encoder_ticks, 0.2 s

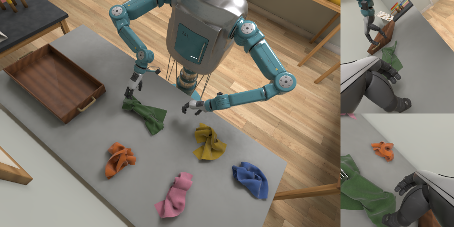R joints 79 27 -90 102 36 -77 81, 531 -74 915, 1 0 -100, 100 1 1, 60, tips 15 10 124, 21 84 125, 4 85 126. L joints 67 72 -89 115 92 -31 -33, 399 232 875, 4 -8 -100, -42 90 -9, 49, tips 15 -15 125, 21 -79 125, 4 -79 125. Torso joints 325. Base. Camera 949 357 1792, -44 -20 -87, -60 79 12
2945,2354,1027,3204,2460,1167,2967,60,15,10,124,21,84,125,4,85,126,2807,2867,1039,3362,3098,1691,1668,49,15,-15,125,21,-79,125,4,-79,125,325,0,0,2048

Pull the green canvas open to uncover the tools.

2955,2411,1023,3265,2471,1164,2969,60,15,10,124,21,84,125,4,85,125,2807,2867,1039,3362,3096,1690,1669,49,15,-14,125,21,-78,125,4,-78,125,325,0,0,2048
